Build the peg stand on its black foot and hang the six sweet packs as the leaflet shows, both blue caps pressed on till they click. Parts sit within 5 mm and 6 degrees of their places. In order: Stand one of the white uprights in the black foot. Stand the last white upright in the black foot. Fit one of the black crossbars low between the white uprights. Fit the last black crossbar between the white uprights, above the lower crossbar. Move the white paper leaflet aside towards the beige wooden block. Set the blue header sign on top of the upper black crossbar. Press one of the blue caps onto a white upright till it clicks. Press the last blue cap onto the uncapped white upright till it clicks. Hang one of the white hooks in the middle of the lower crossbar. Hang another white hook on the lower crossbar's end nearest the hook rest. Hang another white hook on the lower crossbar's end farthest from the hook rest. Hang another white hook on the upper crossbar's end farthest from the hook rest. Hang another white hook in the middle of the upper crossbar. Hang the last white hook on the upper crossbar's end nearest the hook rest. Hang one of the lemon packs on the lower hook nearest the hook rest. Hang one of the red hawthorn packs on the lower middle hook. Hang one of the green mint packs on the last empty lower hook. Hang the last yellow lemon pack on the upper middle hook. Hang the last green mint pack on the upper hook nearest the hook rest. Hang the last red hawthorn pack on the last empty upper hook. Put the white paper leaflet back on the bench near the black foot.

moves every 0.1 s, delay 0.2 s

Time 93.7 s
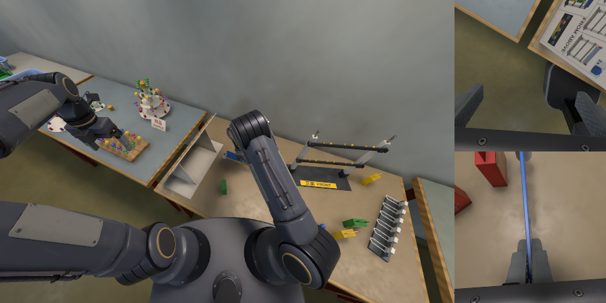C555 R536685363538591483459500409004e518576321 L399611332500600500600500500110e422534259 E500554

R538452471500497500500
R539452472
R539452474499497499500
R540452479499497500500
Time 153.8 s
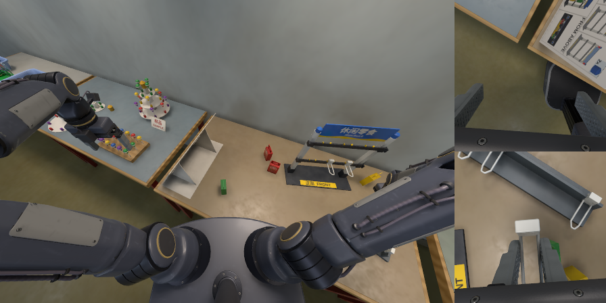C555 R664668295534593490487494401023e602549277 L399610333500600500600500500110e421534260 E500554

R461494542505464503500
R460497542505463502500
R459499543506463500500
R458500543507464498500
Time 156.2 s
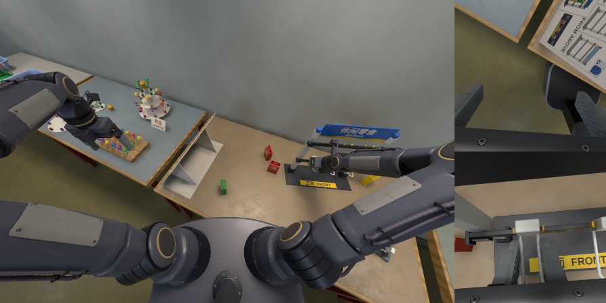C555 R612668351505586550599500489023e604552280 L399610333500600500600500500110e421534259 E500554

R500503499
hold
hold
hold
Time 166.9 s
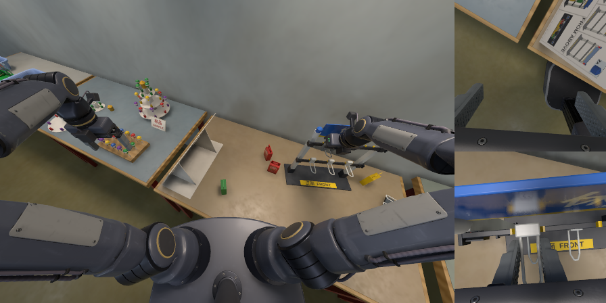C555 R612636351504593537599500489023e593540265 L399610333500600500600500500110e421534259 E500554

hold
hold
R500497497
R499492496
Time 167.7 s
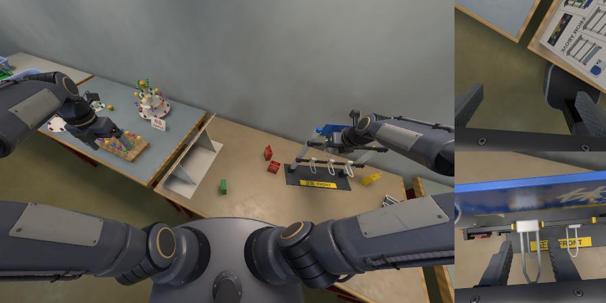C555 R612632349504593537599500489042e591539263 L399610333500600500600500500110e421534259 E500554

R499491460
R499496465
R500499477
hold
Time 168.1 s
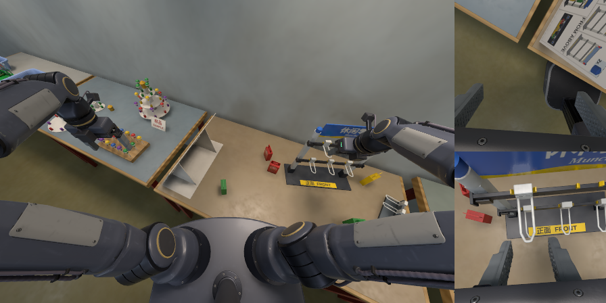C555 R611626338504593537599500489042e580533254 L399610333500600500600500500110e421534259 E500554

hold
hold
hold
B500499500
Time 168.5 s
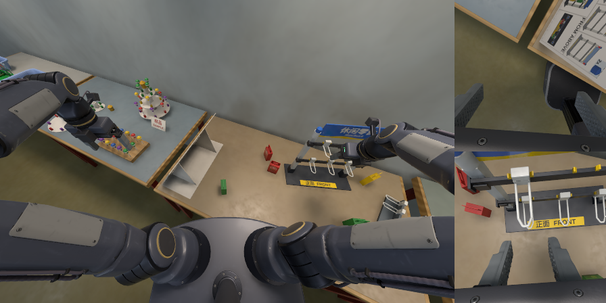C555 R611626332504593537599500489042e576532251 L399610333500600500600500500110e421534259 E500554

B500492500
B501478500
B501462500
R505502499500500501500 B501450500
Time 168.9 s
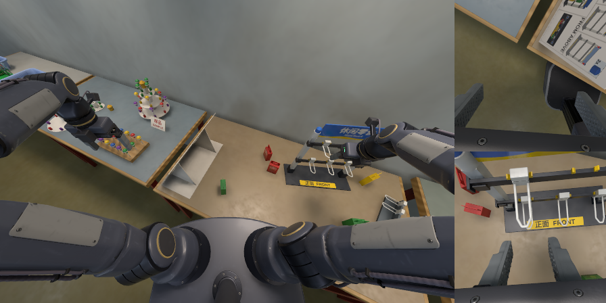C555 R612626332504593537599500489042e577532251 L400610333500600500600500500110e422534260 E500554

B501442499
B501441499
B501444500
B501452500
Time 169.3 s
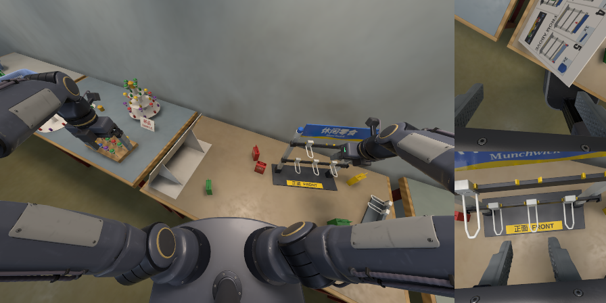C555 R612626332504593537599500489042e573532251 L400610333500600500600500500110e418534259 E500554

B501465500
B501482500
R496497499
hold
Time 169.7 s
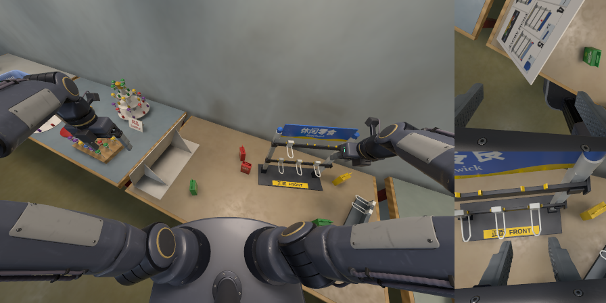C555 R611626332503593537599501489042e573532251 L399610333500600500600500500110e418534259 E500554

hold
hold
hold
hold
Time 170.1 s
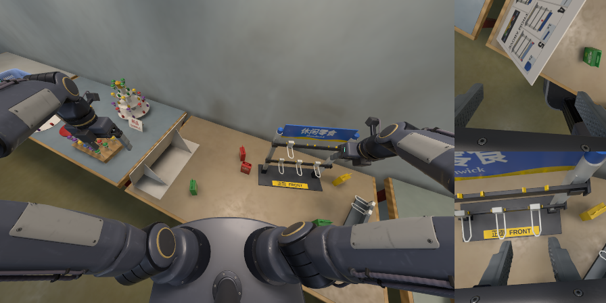C555 R612626332504593537599500489042e576532251 L399610333500600500600500500110e422534260 E500554

hold
R500500499500501500503
R504504497499505500500
R510511494497511501500
R518520491495521502500
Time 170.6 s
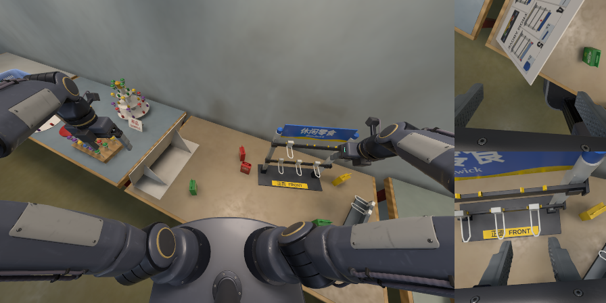C555 R611626332504593537599500489042e576532251 L399610333500600500600500500110e421534259 E500554

R525527488494530502503
R529532485493535502500
R531533485493536501500
R531534485494537500500
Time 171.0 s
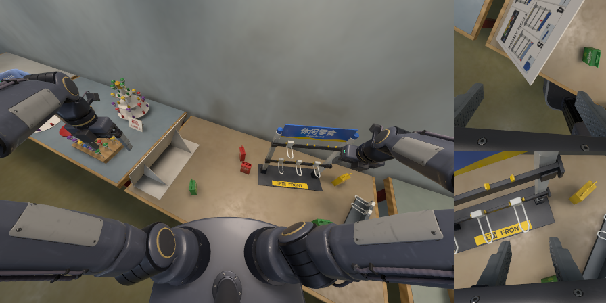C555 R617632330509595531595501468045e581534255 L399610333500600500600500500110e421534260 E500554

R529533485496537499500
R530533484496538497500
R529532484496537495500
R529532484497537494500
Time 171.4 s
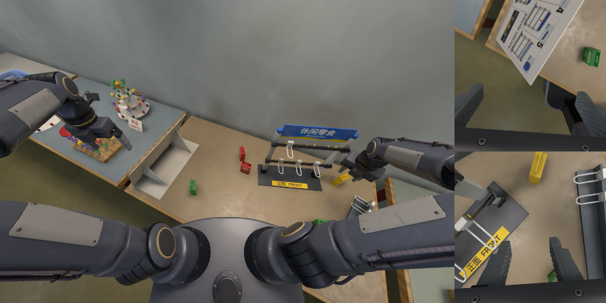C555 R631648323521597512562497421045e593539263 L399610333500600500600500500110e421534259 E500554

R529532484498537493500
R530532484499537491500e519524529
R529531485499536490500
R529532484500536489500
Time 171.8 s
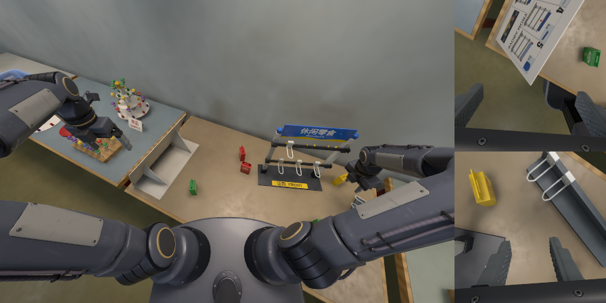C555 R643662317530595494513490401045e601547274 L399610333500600500600500500110e421534259 E500554

R528531485500535488500
R527530486501534487500
R524527487501531487500
R518521489501524489500
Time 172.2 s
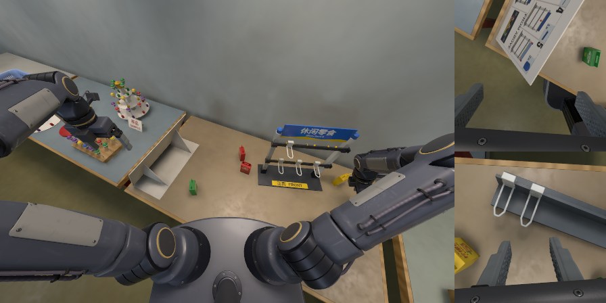C555 R655675311536590476462491408045e608559287 L399610333500600500600500500110e421534259 E500554

R511512493500515493500
R505505496500507496500
hold
hold
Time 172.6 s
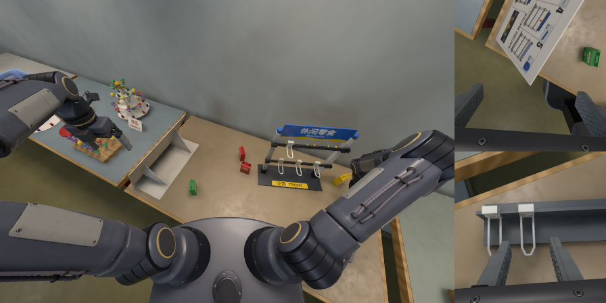C555 R663684307538585463432499427045e611569296 L399610332500600500600500500110e421534259 E500554

hold
R503505498
R507511496501499501495e509509497
R511518493
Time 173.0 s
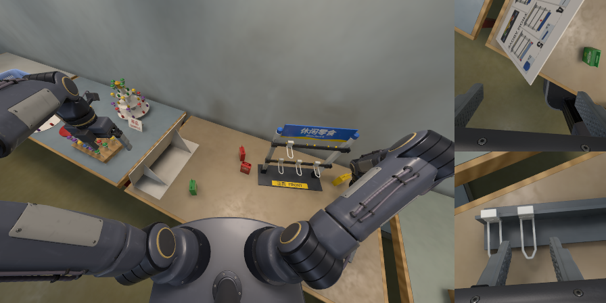C555 R664685306538584463430500428045e611570297 L399610333500600500600500500110e421534259 E500554

R512523490501500500495
R511525489
R510523490501500500494
R508517492
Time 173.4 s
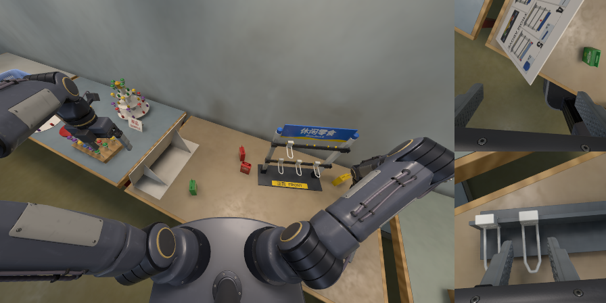C555 R668693304538585463431500428040e615576297 L399610333500600500600500500110e421534259 E500554

R504510494
R502504497
hold
hold
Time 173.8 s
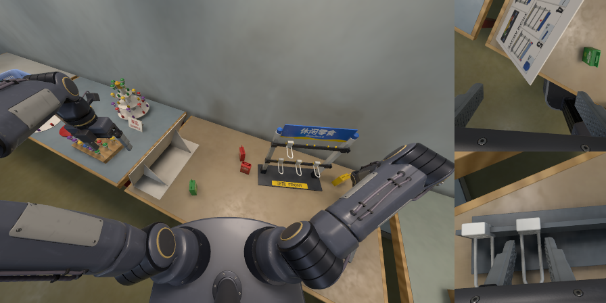C555 R671700301538585464431500428034e617582298 L399610333500600500600500500110e421534259 E500554

R499499499500500500495
hold
R499499499500500500495
hold
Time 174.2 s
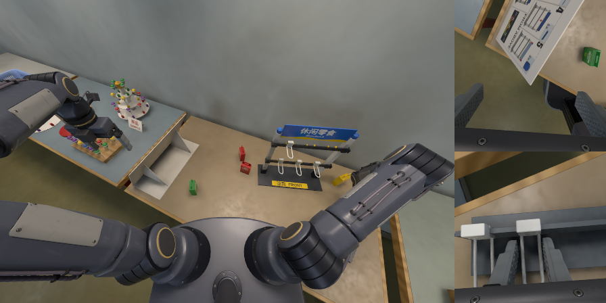C555 R671700301538585464431500428029e618582298 L399610333500600500600500500110e421534259 E500554

R499499499500500500495
hold
R500499499500500500495
R500499499500500500504
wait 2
R499495499
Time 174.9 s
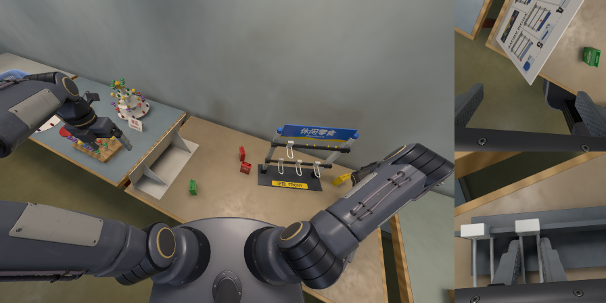C555 R671700301538585464431500428023e618582298 L399610333500600500600500500110e421534259 E500554

R499489500
R497480501500498500500
R493472504500495502500
R481465512501486505500e488465485
R469460520501477507500e483457480
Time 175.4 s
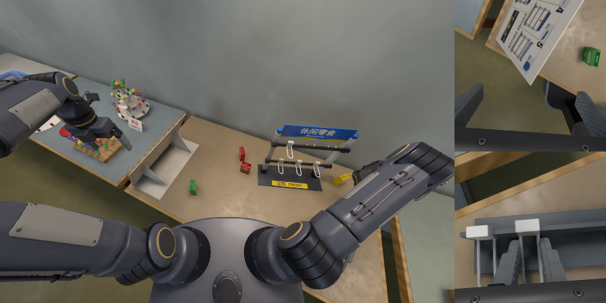C555 R671696301538585464431500427023e617579297 L399610333500600500600500500110e421534259 E500554

R459458525501471509500e480455476
R456458527501468510500
R454458527502466510500
R454458526502466510500
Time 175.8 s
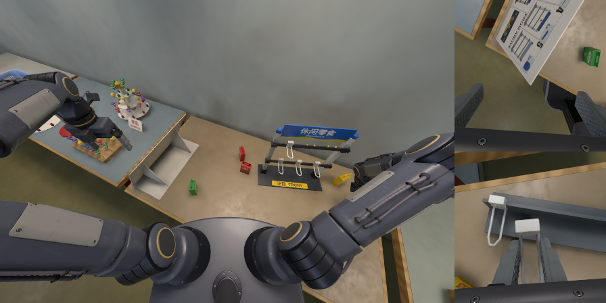C555 R660681308539589476455496411023e610563289 L399610333500600500600500500110e421534259 E500554

R454459525502465508500
R455461523502465506500
R454461522503463504500
R455463519504464503500
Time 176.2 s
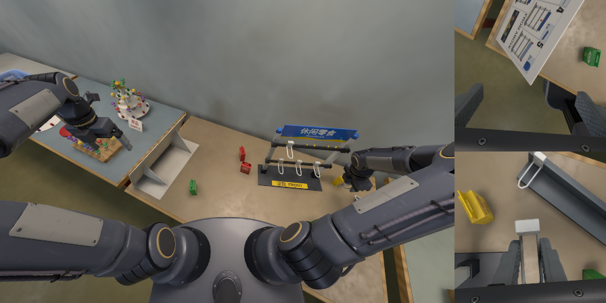C555 R643666318535594494496495400023e601548277 L399610333500600500600500500110e421534259 E500554

R455464518505463502500
R456464517506463500500
R455464518506462499500
R455465520506462498500
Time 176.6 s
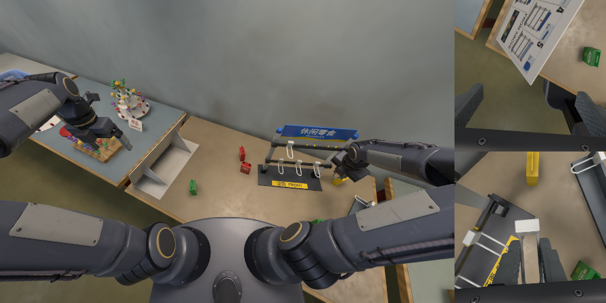C555 R622648328527595518553501415023e590538264 L399610333500600500600500500110e421534259 E500554

R456469525507462496500
R458472530509463495500
R464478530508468494500
R473484527507476495500
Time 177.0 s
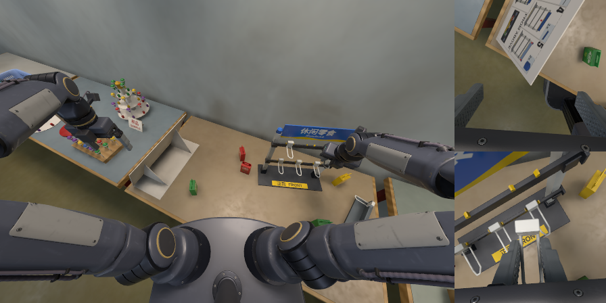C555 R604634337515591537589504454023e580534254 L399610333500600500600500500110e421534260 E500554

R484492517505486497500
hold
R499499499500499500500
hold
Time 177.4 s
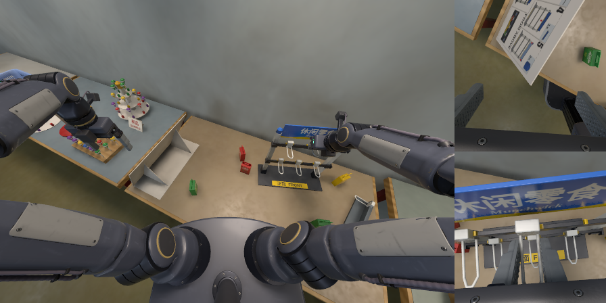C555 R592627347506586550599500488023e580533253 L399610333500600500600500500110e421534259 E500554

hold
R502502500
R502504500
R503507501
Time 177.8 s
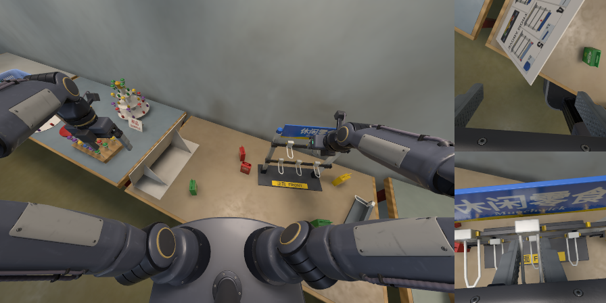C555 R592627347506587550599500489023e580533253 L399610333500600500600500500110e421534260 E500554

R503509501500499500500
R502510501
R501509499
R500509498
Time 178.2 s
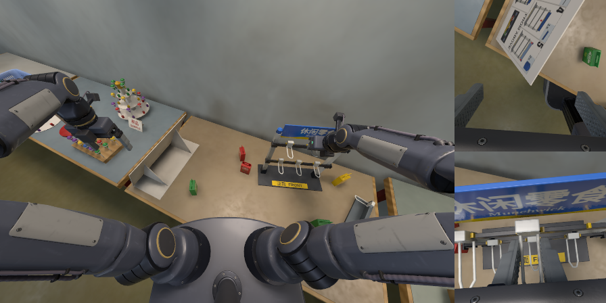C555 R593630348505587550599500489023e582534255 L399610333500600500600500500110e421534260 E500554

R500510498
R500510498
R500508499
R500504499
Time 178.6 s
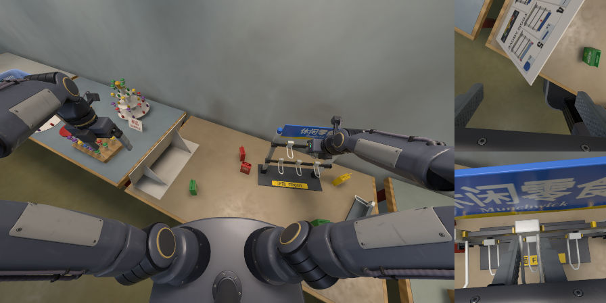C555 R593634348505587550599500490023e584535258 L399610333500600500600500500110e421534260 E500554

hold
hold
R500499499500500500519
hold
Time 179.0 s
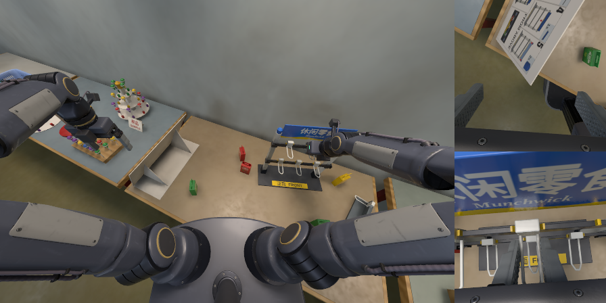C555 R593637348505587550599500490023e585535259 L399610333500600500600500500110e421534259 E500554

hold
hold
hold
hold
R500499498
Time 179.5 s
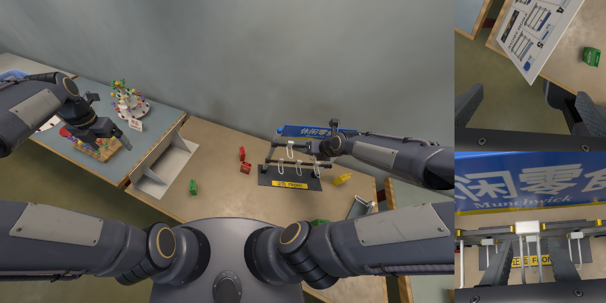C555 R593637348505587550599500490042e585535259 L399610333500600500600500500110e421534259 E500554

R500494495
R500488492500501500500
R501480486499503501500
R504477479498506502503
R512482473496516504500
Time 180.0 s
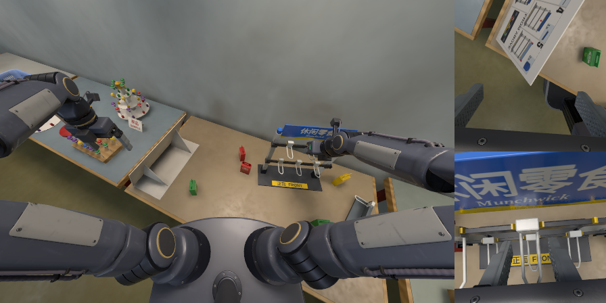C555 R593635347505587550599500490042e583535257 L399610333500600500600500500110e421534259 E500554

R519493469493526507500
R526500468492532509500
R531503468492534509500
R537506470492534508500
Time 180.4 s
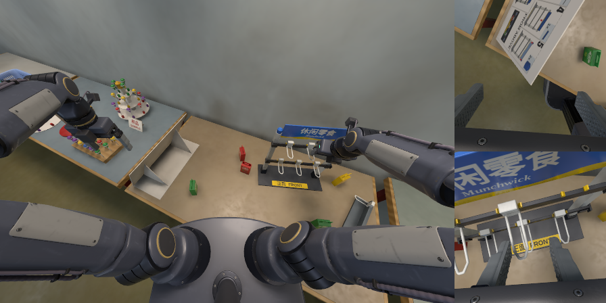C555 R597628337510590543595504468045e575532248 L399610333500600500600500500110e421534260 E500554

R544509473492534506500
R552512476493535504500
R557514479494534503500
R558519483495533501500
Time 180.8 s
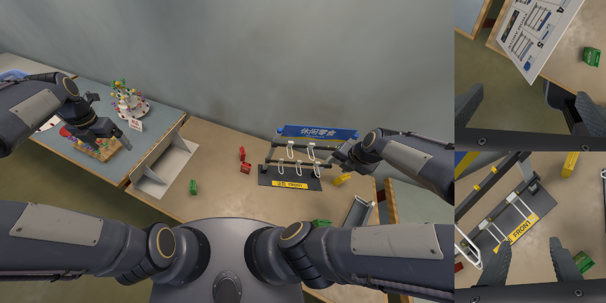C555 R610630326515595528572509431045e576532250 L399610333500600500600500500110e421534260 E500554

R558526486495534499500e538517524
R554534490496533497500e542523526
R550540493497533496500
R545546497497532495500
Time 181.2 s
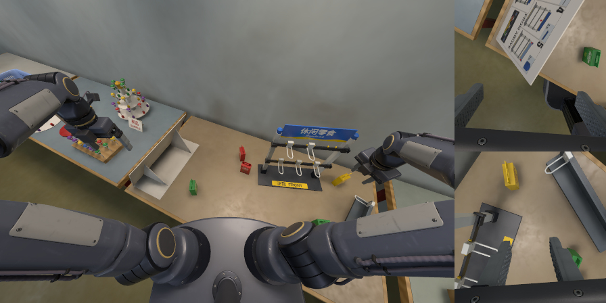C555 R636638318522597509525503403045e587537259 L399610333500600500600500500110e421534260 E500554

R542550498497531493500
R540553499498531493500
R540552500498531492500
R538551500498531493500e529550538
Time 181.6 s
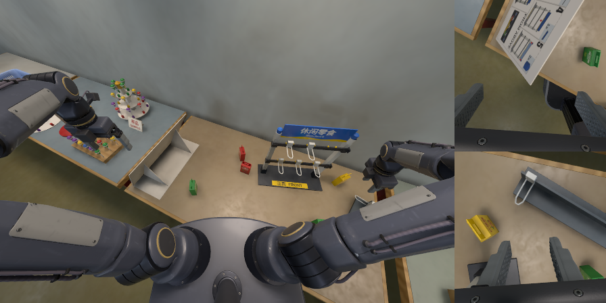C555 R655656315528596492479498402045e604549272 L399610333500600500600500500110e421534259 E500554

R535547500498528493500e525552533
R526535500499521495500
R516522501500513496500
R507510501500506498500
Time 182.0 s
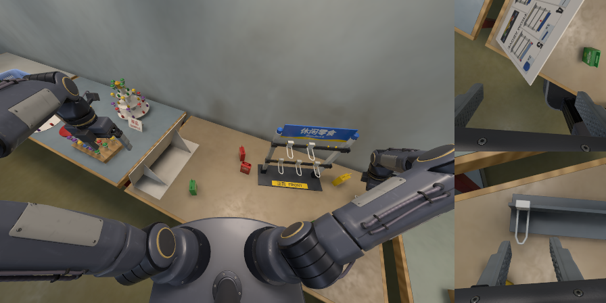C555 R671677315529592475440498420045e616569287 L399610333500600500600500500110e421534259 E500554

hold
hold
hold
hold
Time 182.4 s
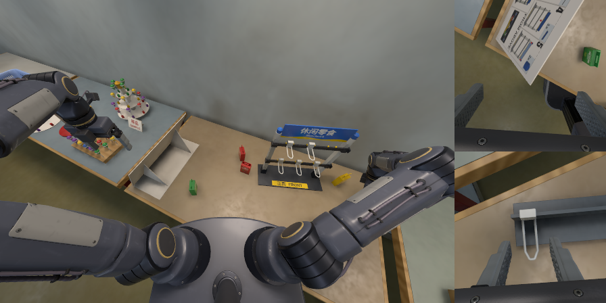C555 R675684315529591471430499428045e619576291 L399610332500600500600500500110e421534259 E500554

R502506498
R504513496501500499495
R506521493
R507524492501500500495
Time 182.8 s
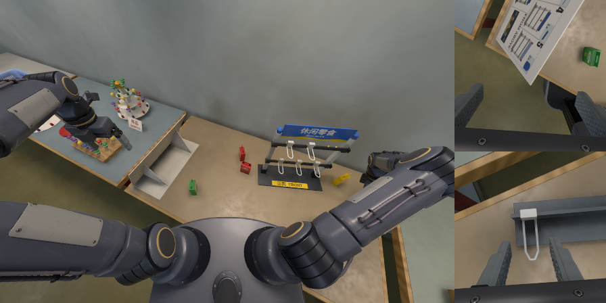C555 R676684315529591471430500428045e619577291 L399610333500600500600500500110e421534259 E500554

R508525492501500500494
R508523492
R505518494
R503510496
